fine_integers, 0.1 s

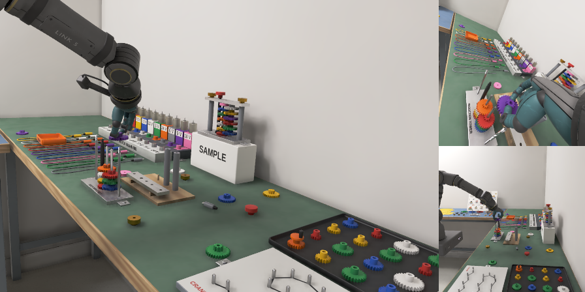R 480 122 146, -13 23 -96, 76 65 5, 6, tips 15 25 90, 16 50 92, 6 38 53. Base. Camera 122 -702 333, 61 76 -22, 79 -61 7
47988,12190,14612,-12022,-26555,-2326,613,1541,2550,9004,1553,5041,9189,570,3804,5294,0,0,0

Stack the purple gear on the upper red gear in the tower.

47020,13694,13313,-11445,-26664,-2345,0,1589,2984,8816,1609,4620,8974,570,3806,5284,-1,-22,1
